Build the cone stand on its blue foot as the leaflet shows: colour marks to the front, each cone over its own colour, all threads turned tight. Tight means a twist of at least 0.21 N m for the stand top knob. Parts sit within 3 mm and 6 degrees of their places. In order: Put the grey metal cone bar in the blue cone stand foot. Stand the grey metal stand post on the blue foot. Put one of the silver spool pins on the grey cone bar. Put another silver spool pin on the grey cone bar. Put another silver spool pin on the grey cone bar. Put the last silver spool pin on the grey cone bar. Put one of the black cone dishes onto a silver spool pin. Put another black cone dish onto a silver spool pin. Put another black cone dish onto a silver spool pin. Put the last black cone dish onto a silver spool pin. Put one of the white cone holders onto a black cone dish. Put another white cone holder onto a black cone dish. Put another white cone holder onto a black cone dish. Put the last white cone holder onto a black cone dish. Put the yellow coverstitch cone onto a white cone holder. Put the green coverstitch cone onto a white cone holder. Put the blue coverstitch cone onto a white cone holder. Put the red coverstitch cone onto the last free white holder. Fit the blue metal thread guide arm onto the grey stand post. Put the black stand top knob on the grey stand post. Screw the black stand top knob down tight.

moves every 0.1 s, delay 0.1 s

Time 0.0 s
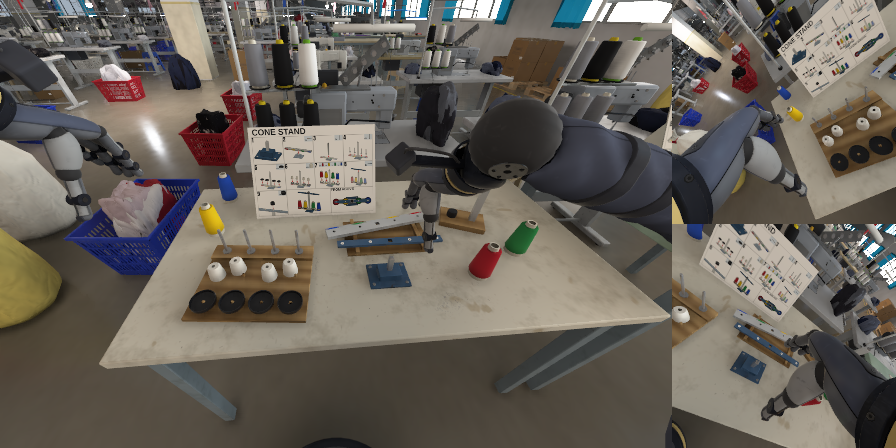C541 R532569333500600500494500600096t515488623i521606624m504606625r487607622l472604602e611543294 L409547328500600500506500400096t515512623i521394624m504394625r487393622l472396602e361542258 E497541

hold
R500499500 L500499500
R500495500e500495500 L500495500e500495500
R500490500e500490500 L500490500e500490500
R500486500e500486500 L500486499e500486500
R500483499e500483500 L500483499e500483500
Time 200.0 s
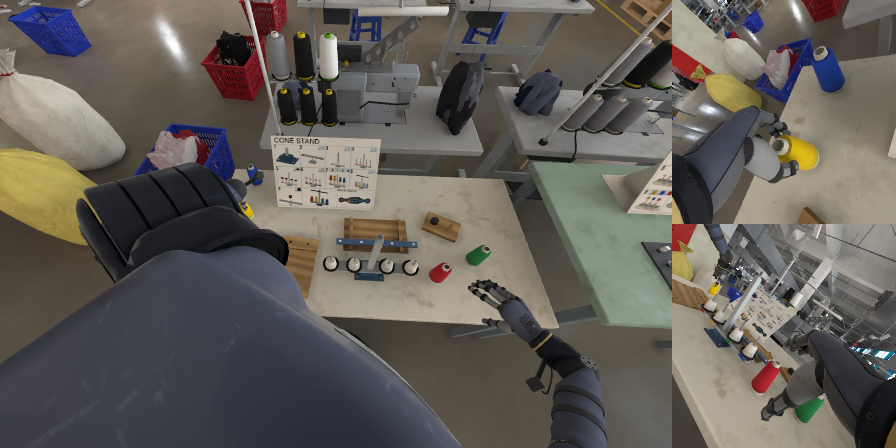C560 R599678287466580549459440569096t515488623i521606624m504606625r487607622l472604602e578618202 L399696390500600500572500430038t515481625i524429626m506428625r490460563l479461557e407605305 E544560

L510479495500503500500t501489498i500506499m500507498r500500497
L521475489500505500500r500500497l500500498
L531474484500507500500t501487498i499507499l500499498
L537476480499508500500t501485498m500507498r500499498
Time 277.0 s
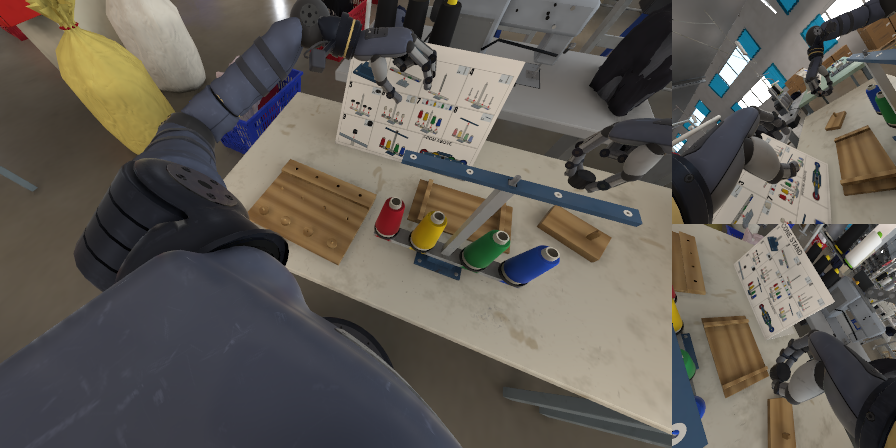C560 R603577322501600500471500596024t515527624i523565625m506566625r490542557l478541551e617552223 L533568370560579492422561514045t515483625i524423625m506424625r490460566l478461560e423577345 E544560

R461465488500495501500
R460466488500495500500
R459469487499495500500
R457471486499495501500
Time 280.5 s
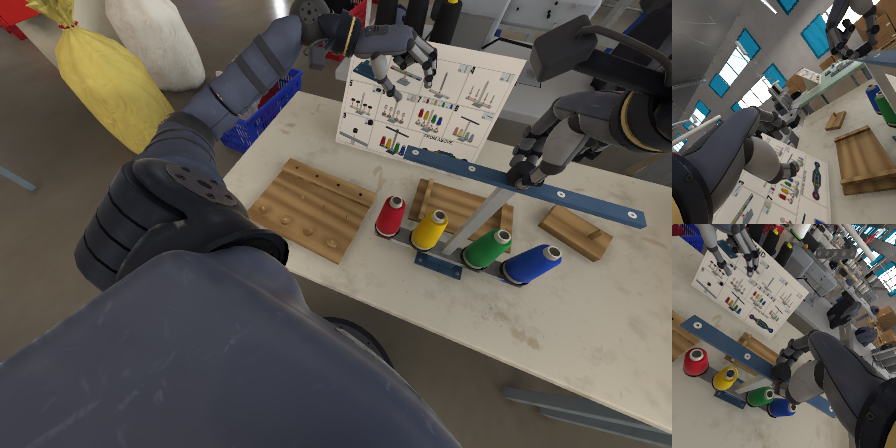C560 R559558308500600502545498589024t514527624i524565625m506566625r490542556l478542551e611527235 L533567370560579492422561513045t515483625i524423625m506424625r490460566l478461560e423577346 E544560

R499500500500525500500e482469511
R499500500500514500500
hold
hold
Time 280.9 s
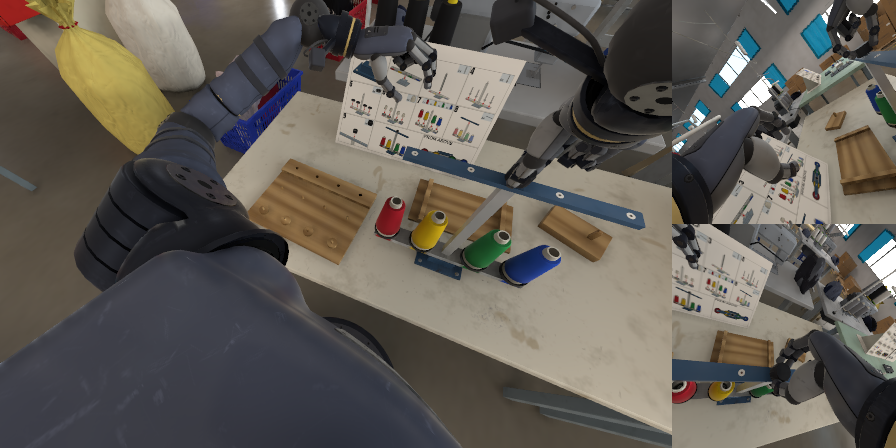C560 R559559308500600502576498565024t515527624i524565625m506566625r490543556l478542550e604516240 L533567370560579492422561513045t515483625i524423625m506424625r490460566l478461560e424577345 E544560

R500500500500500500500
Rt502510498i499494499m500495499
R501500500500499500500t501503500i500498500m500498500
R501500500500498500500t500499500i500501500m500501500
R501501499500497500500t500498500i500502500m500502500
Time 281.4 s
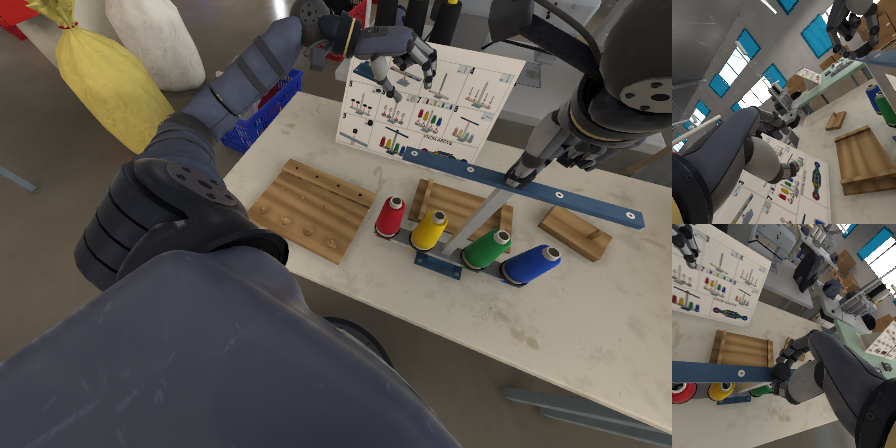C560 R559559308500600502576498565024t514526624i524565625m506566625r490543556l478542550e604516241 L533567370560579492422561513045t515483625i524423625m506424625r490460566l478461560e423577345 E544560

R500501499500494500500t500497500i500504500m500504500
R500500500500485500500t500496500i500504500m500505500e508503488
R500500500500473500500t500494500i500507500m500506500r500498504l500498504
R501500499500460500500i500506500m500505500r500499503l500499503
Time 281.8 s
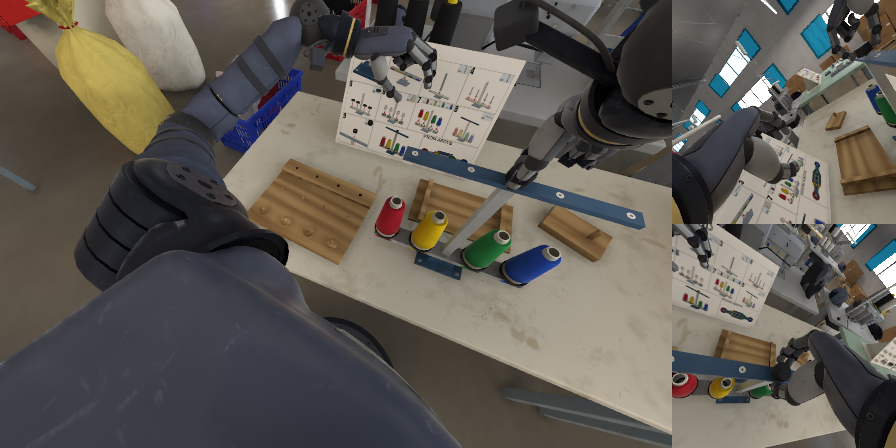C560 R559559308500600502567498574031t514523624i524569625m506570625r490543556l478542550e606517238 L533567370560579492422561513045t515483625i524423625m506424625r490460566l478461560e423577345 E544560

R501500499500451499500r500498507l501498506
R501500500500449499500i500502500r500500504l500499502
R500500500500449500500t501500500r500500504l501498504
R500500500500450500500r500500502l501499503e508526491
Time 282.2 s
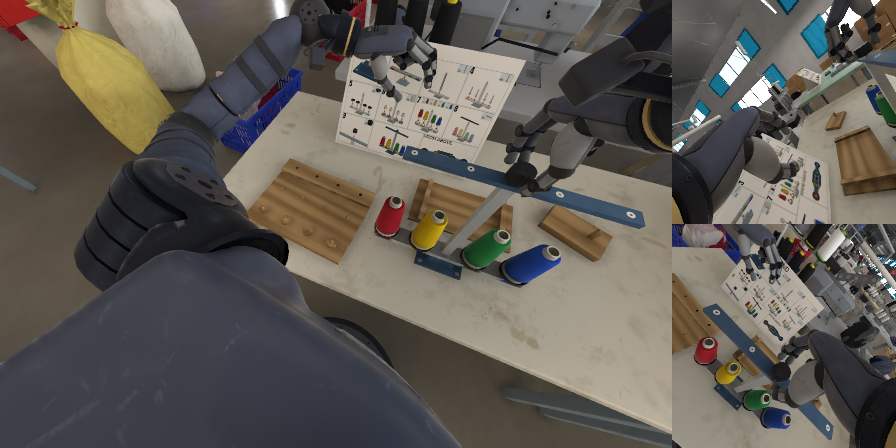C560 R559559308501600501505499600041t514518624i524575625m506575625r490541562l478540556e614528227 L533567371560579492422561513045t515483625i524423625m506424625r490460566l478461560e423577346 E544560

R500500500501450500500r500500502
R500500500500450500500r500500502
R500500501500449499500r500500502l500500501
R500500501500447499500r500499501
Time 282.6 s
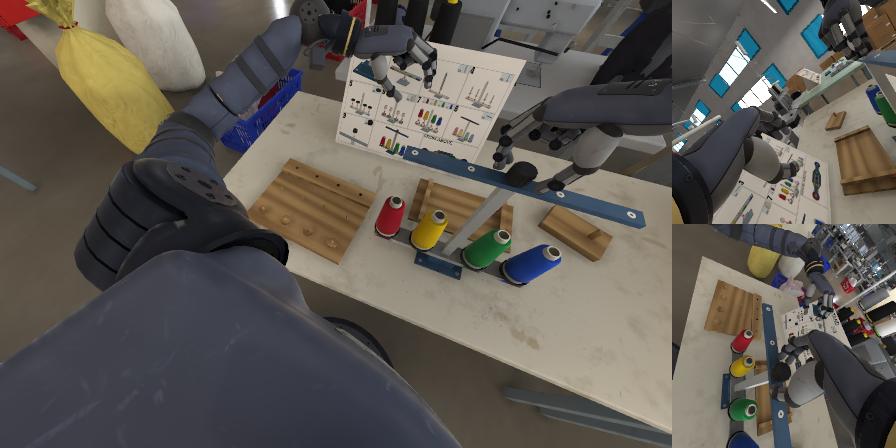C560 R559559307500600501435499576041t515518624i524575625m506575625r490541565l479539559e616538227 L533567370560579492422561513045t515483625i524423625m506424625r490460566l478461560e423577346 E544560

R500500500500446499500r500499501e483507536
R500500500500451499500
R500500500500460499500
R500500500500474499500
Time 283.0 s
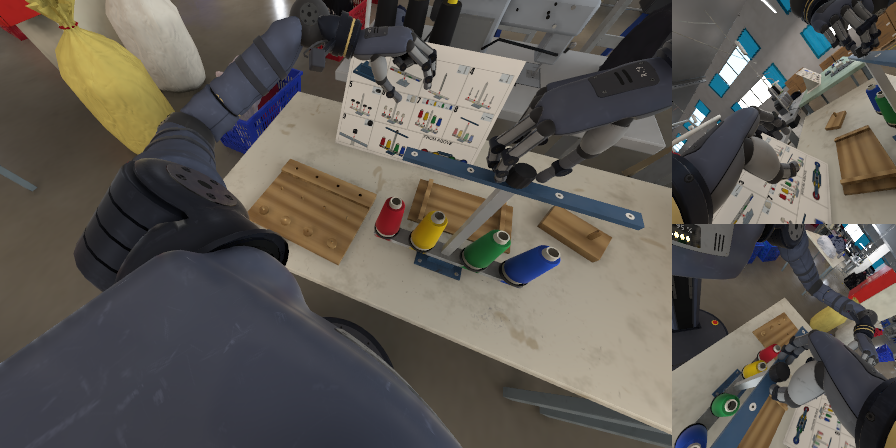C560 R559559307500600502400500508041t515519624i524575625m506575625r490540566l479539559e609543241 L533568370560579492422561513045t515483625i524423625m506424625r490460566l478461560e423577345 E544560

R500500500500489499500
hold
hold
hold
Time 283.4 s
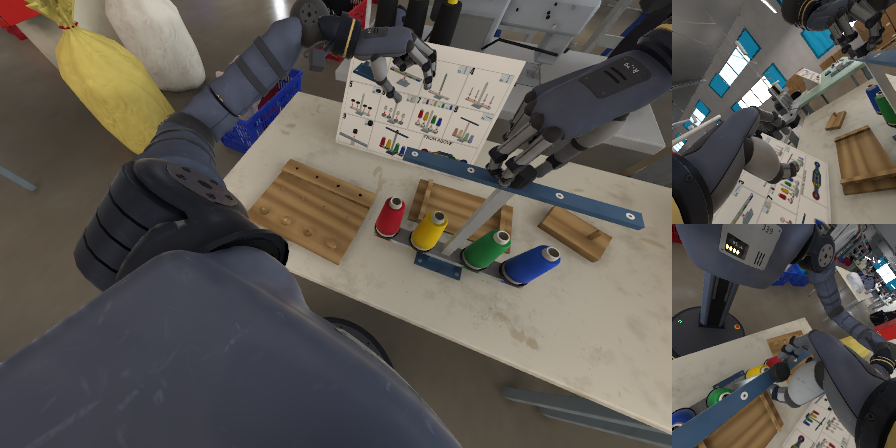C560 R559559308500600502401500484041t515519624i524575625m506575625r490540566l479539559e606543247 L533568370560579492422561513045t515483625i524423625m506424625r490460566l478461560e423577345 E544560

Rt500505500i500495500m501495500
R500500500500501500500
Ri500495500m500495500
R500500499500502500500t500504500i500495500m500495500
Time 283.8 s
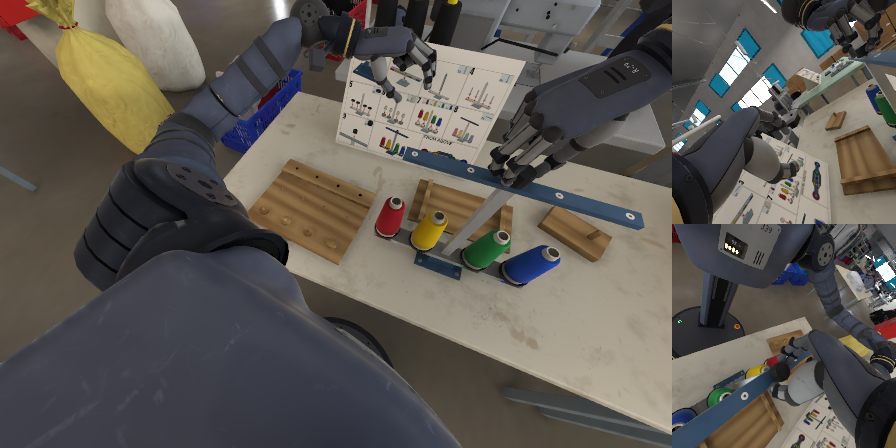C560 R559559308500600502401501485032t515523624i524570625m507570625r490540566l479539559e606543247 L533568370560579492422561513045t515483625i524423625m506424625r490460566l478461560e423577345 E544560

Rt500504500i500495500m500495500
R500500500500501500500i500495500m500495500
R500500500500501500500t500501500i500494500m500495500
R500500500500503500500t500503499i500498499m500499499
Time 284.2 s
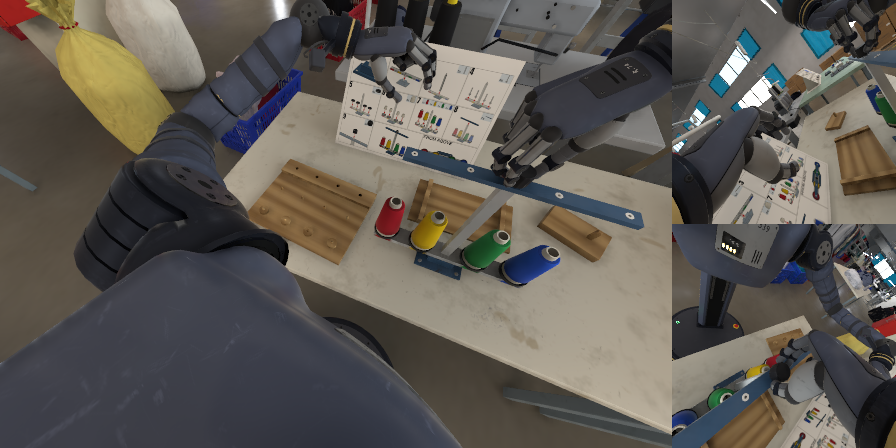C560 R559559308500600502401501487026t515525625i524566626m506566626r490540566l479539559e606543246 L533568370560579492422561513045t515483625i524423625m506424625r490460566l478461560e423577345 E544560

R500500500500512501500t500509498i499497499m500497499r500500498l500501499
R500500500500522501500t501515496i499496498m500496497r500500497l501500497e512499481
R501500499500534501500t502515496i499494498m499494497
R501500499500543500500i499493498m499493498r500500497l501500497
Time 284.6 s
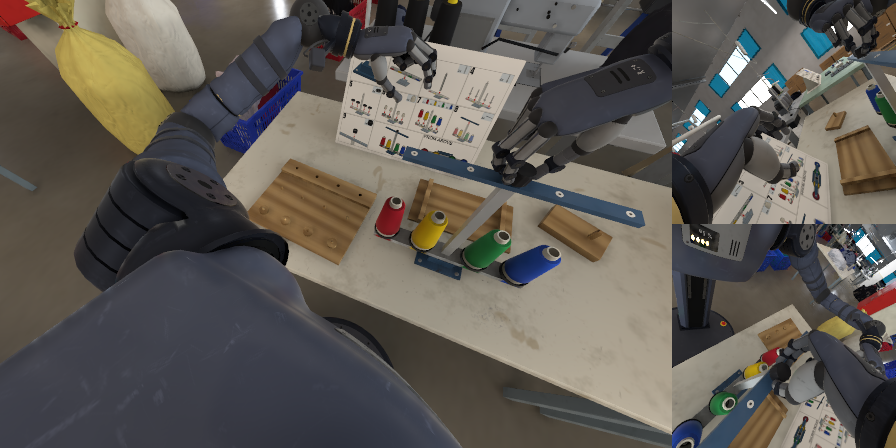C560 R559559308500600502401500512024t514527624i524565625m507566625r490540564l479539558e609543242 L533567370560579492422561513045t515483625i524423625m506424625r490460566l478461560e423577345 E544560

R500499499500547501500t503513497r500500497l500500497
R499499500501547501500m500493498
R500500500501547501500r500500497l500500498e508479474
R500500500500547501500r500500497l500501498
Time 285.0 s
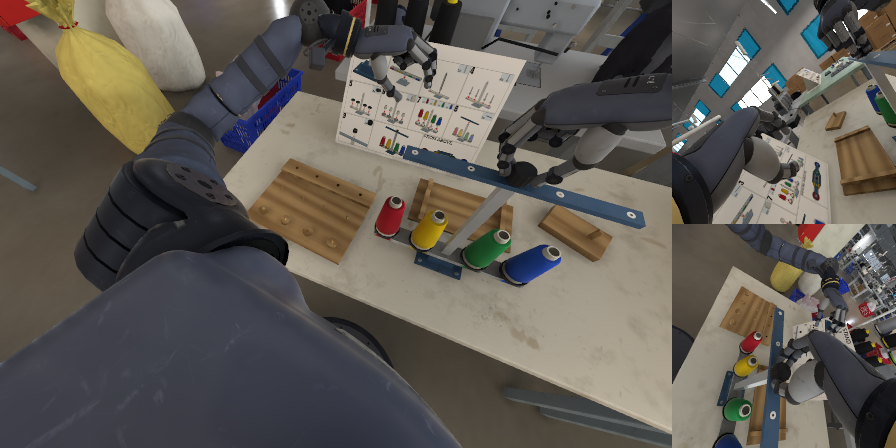C560 R559559308501600502432499573023t515527624i524565625m506565625r491540561l479539554e615540229 L533567370560579492422561513045t515483625i524423625m506424625r490460566l478461560e423577346 E544560

R499499500500547502500
R499500500501548502500r499501498l500501498
R500500500501548501500
R500499500500547501500
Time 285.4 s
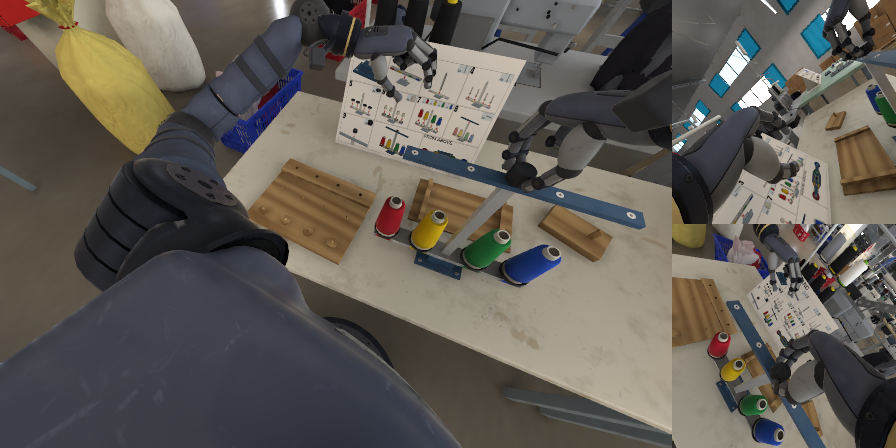C560 R559559307500600502497498600023t515527624i524565625m506565625r490540558l479540552e615529224 L533567370560579492422561513045t515483625i524423625m506424625r490460566l478461560e423577346 E544560

R499499500500547501500r500501499l500501499
R499500500500547501500e476473530
R500500500500539500500
R500499500499529500500r500501499l500501500
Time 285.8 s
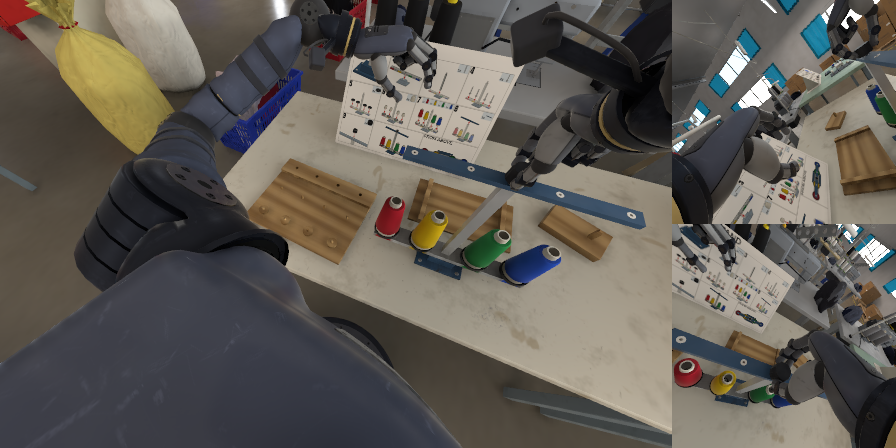C560 R559559307500600503561498579023t515527624i524565625m506565625r490541557l478541551e608517234 L533567370560579492422561513045t515483625i524423625m506424625r490460566l478461560e423577345 E544560

R500499500499516500500
hold
R500499500500501500500
hold
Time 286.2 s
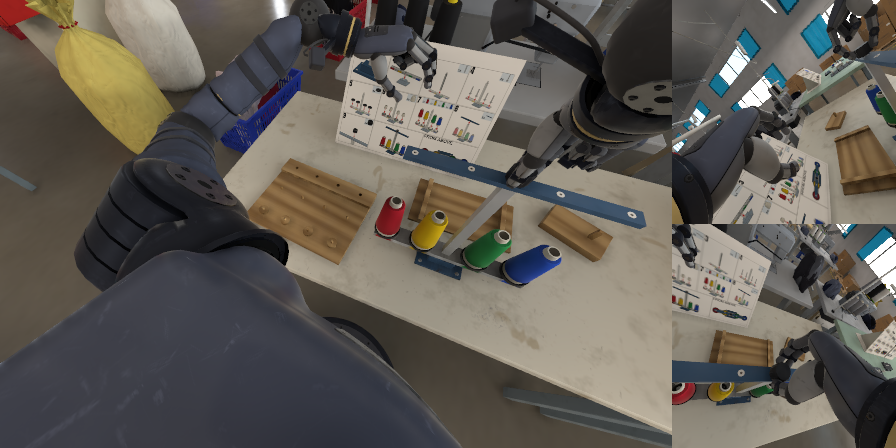C560 R559559308500600502576498565023t515527624i524565625m506565625r490542556l478542551e603514239 L533567370560579492422561513045t515483625i524423625m506424625r490460566l478461560e423577345 E544560

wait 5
R499499499
hold
hold
R500499500
Rt501507499i499496499m500497499
R500499500500499500500t500501500i500500501m500499500
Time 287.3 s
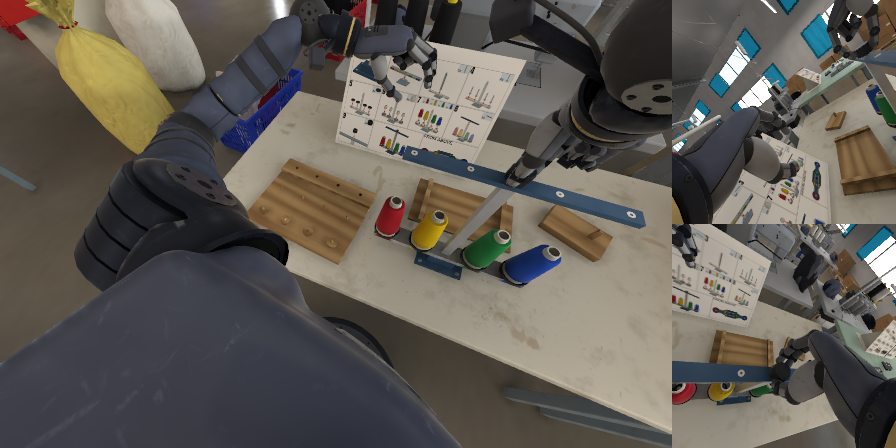C560 R559559308500600502576498565023t515527624i524565625m506565625r490542556l478542551e603514240 L533567370560579492422561513045t515483625i524423625m506424625r490460566l478461560e423577345 E544560

R500499500500497500500t500499500i500502500m500502500
R500499499500496500500t500498500i500503500m500503500
R500499499500490500500t500496499i500504499m500504499
R500500500500479500500t500493500i500508500m500508500r500499502l500499501
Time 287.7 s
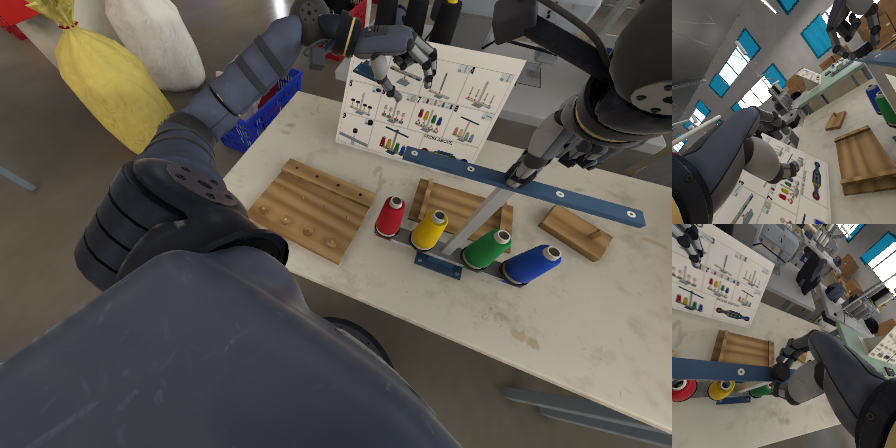C560 R559559308500600502572498569028t515524624i524568625m506568625r490542556l478542551e604514239 L533567370560579492422561513045t515483625i524423625m506424625r490460566l478461560e423577345 E544560

R500500500500467500500t500495500r500497503l501498505
R501501499500455499500r500499506l500499503e522521470
R501500499500449499500r500499504l501499506
R501500499500449499500t500499500r500500503
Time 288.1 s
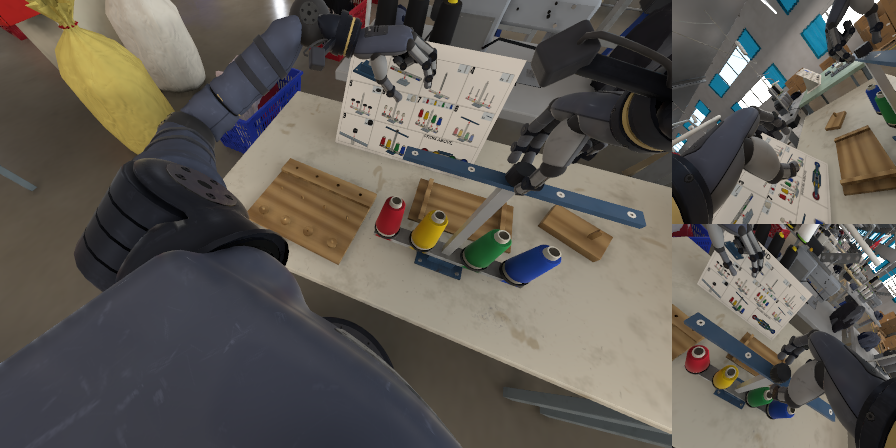C560 R559559308501600502524498597041t515519624i524575626m506575625r490540561l478540555e611521230 L533567370560579492422561513045t515483625i524423625m506424625r490460566l478461560e423577346 E544560

R500500500500450500500r500500502l501499504
R500500501500450500500r500500502
R500500501500450500500r500500502
R500500500500449500500r500500502
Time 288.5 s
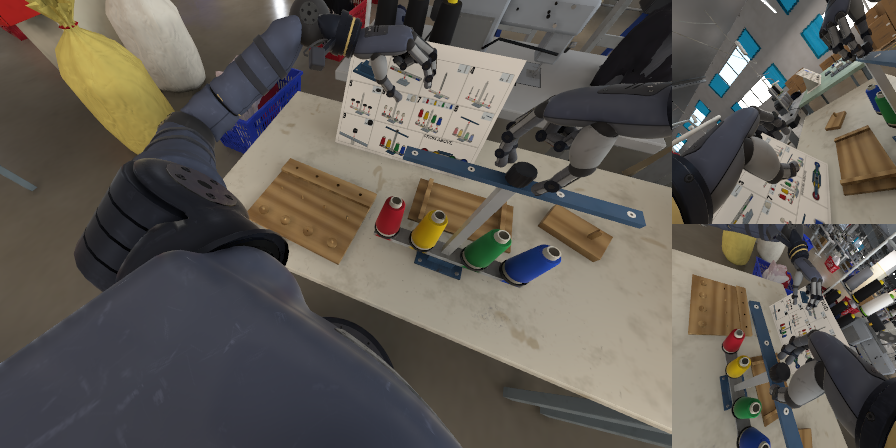C560 R559559308501600502451499587042t515518624i524575626m506575625r490540564l479539559e616533224 L533567370560579492422561513045t515483625i524423625m506424625r490460566l478461560e423577346 E544560

R500500500500448499500r500500502
R500500500500446499500
R499500500500447499500
R499501500500456499500
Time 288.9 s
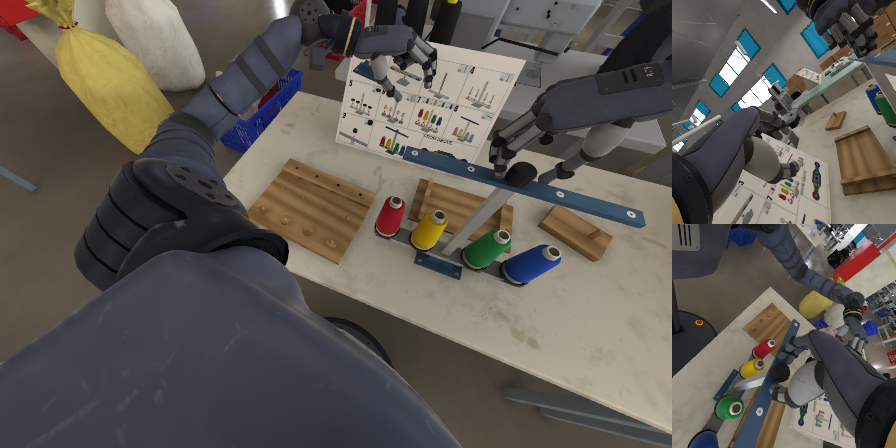C560 R559559307500600502403499526042t515518624i524575626m506575625r490540566l479539559e612542236 L533567370560579492422561513045t515483625i524423625m506424625r490460566l478461560e423577346 E544560

R500500500500467499500
R500500500500481499500
hold
hold
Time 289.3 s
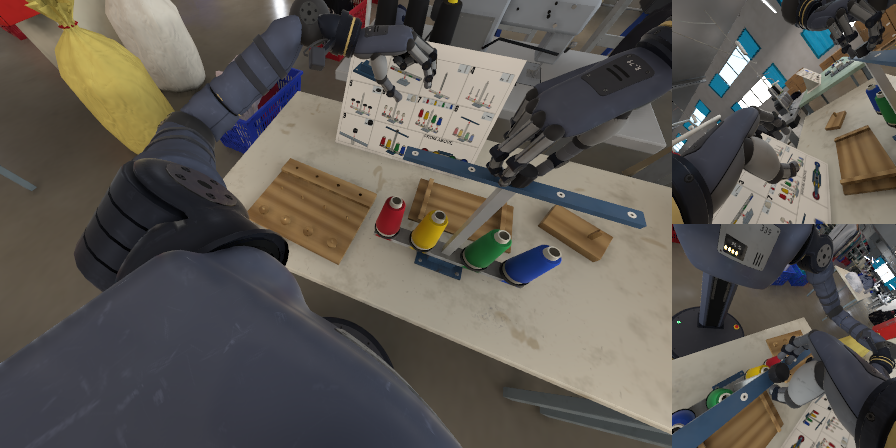C560 R559559308500600503401500484042t515518624i524575626m506575625r490540566l479539559e606543247 L533567370560579492422561513045t515483625i524423625m506424625r490460566l478461560e423577345 E544560

R501500499
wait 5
Rt500505500i500494500m500495500
R500501500500501500500
Ri500494500m500495500
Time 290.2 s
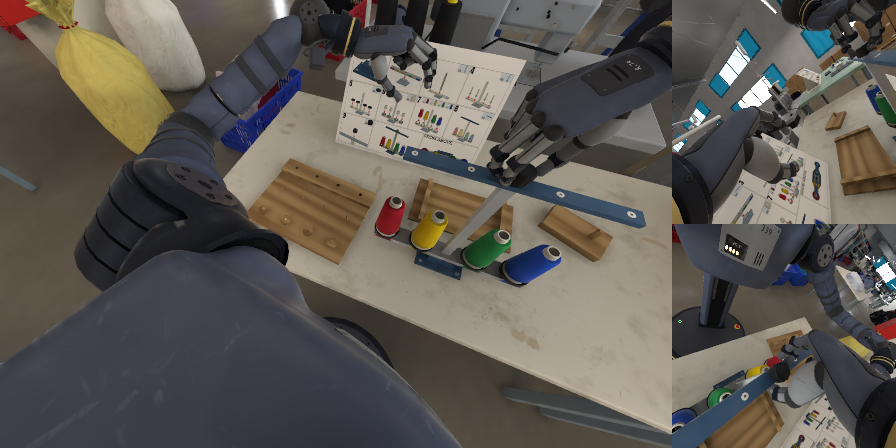C560 R559559308500600502401501485037t515520624i524572626m506573625r490540566l479539559e606543247 L533567370560579492422561513045t515483625i524423625m506424625r490460566l478461560e423577345 E544560

R501500499500501500500t500504500i500494500m500495500
R500499499500502500500i500494500m500495500
R500500500t500503500i500494500m500495500
R500500500500501500500t500501500m500495500
